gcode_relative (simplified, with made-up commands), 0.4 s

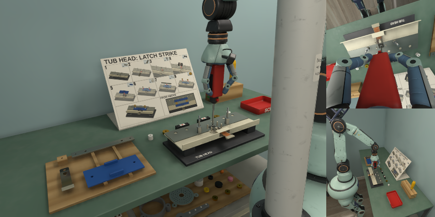R 313 12 185, -2 1 -100, 71 70 0, 41, tips 0 -30 145, 25 13 145, -24 13 145. Base. Camera -227 493 422, 82 -43 -39, -48 -88 -4

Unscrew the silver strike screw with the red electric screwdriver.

G91 G1 X-0.2 Y-4.5 Z13.5 A0.0 B0.0 C0.0 S25.9
M100 (index) 0.9 0.5 1.1
M100 (middle) -0.2 -1.2 0.0
